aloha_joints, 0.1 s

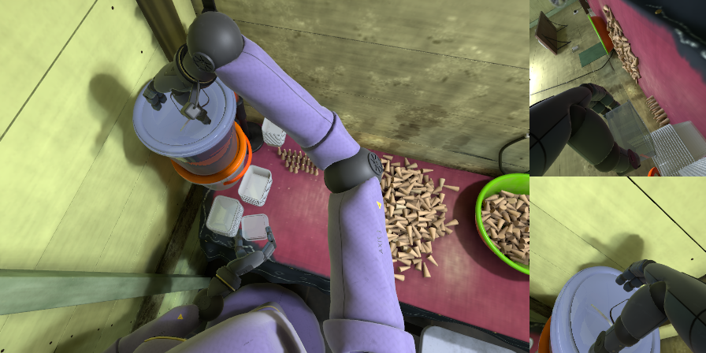R joints 76 36 -37 90 72 -89 2, 579 -220 422, 1 8 -100, 79 62 5, 83, tips 17 -11 104, 26 92 107, 7 92 107. L joints 38 0 -91 84 -48 -22 6, 358 -228 123, 86 -45 -24, 45 89 -9, 62, tips 17 -3 105, 26 -81 106, 7 -81 106. Torso joints 355. Camera 222 -247 856, 34 -10 -94, -47 -88 -7
[0.664, -0.007, -1.580, 1.468, -0.837, -0.392, 0.104, 0.75, 0.017, -0.003, 0.105, 0.026, -0.081, 0.106, 0.007, -0.081, 0.106, 1.321, 0.637, -0.645, 1.564, 1.251, -1.552, 0.032, 1.00, 0.017, -0.011, 0.104, 0.026, 0.092, 0.107, 0.007, 0.092, 0.107, 0.355]

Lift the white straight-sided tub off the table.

[0.608, -0.016, -1.478, 1.514, -0.968, -0.458, 0.131, 0.57, 0.017, -0.009, 0.105, 0.026, -0.076, 0.106, 0.007, -0.079, 0.106, 1.302, 0.659, -0.604, 1.550, 1.298, -1.535, 0.002, 1.00, 0.017, -0.011, 0.104, 0.026, 0.092, 0.107, 0.007, 0.092, 0.106, 0.354]
